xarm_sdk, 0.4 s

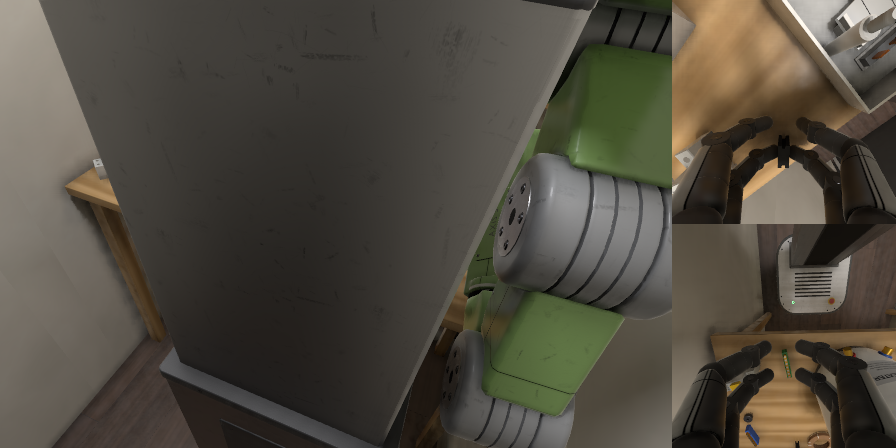R 194 -190 919, 0 0 -100, 0 100 0, 25, tips 19 -21 146, 18 20 147, -18 20 147, -18 -20 147. L 256 494 810, 0 0 -100, -71 -70 0, 24, tips 18 20 146, 18 -20 147, -18 -12 145, -18 12 145. Base. Camera -314 -91 1442, 70 20 -68, 35 -93 8
right.set_servo_cartesian([193.7, -189.5, 918.9, 179.9, 0.1, 179.9])
right.set_gripper_position(169)
right.move_thumb(18.5, -20.7, 146.3)
right.move_index(18.4, 20.4, 146.5)
right.move_middle(-18.4, 20.4, 146.5)
right.move_ring(-18.4, -20.3, 146.9)
left.set_servo_cartesian([255.8, 494.0, 809.6, -179.8, 0.1, -45.4])
left.set_gripper_position(164)
left.move_thumb(18.3, 20.1, 146.4)
left.move_index(18.4, -20.2, 146.8)
left.move_middle(-18.4, -11.8, 145.2)
left.move_ring(-18.4, 11.8, 145.1)
base.move(0.0, 0.0, 0.0)

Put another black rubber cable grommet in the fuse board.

right.set_servo_cartesian([193.7, -189.7, 918.8, 179.9, 0.1, 179.9])
right.set_gripper_position(173)
right.move_thumb(18.5, -20.8, 146.3)
right.move_index(18.4, 20.3, 146.6)
right.move_ring(-18.4, -20.4, 146.9)
left.set_servo_cartesian([288.8, 468.0, 859.1, -181.9, -2.3, -53.3])
left.set_gripper_position(165)
left.move_thumb(18.3, 20.2, 146.5)
left.move_index(18.4, -20.3, 146.9)
left.move_middle(-18.4, 4.5, 137.9)
left.move_ring(-18.4, -3.5, 138.5)
base.move(0.1, -0.1, 0.0)
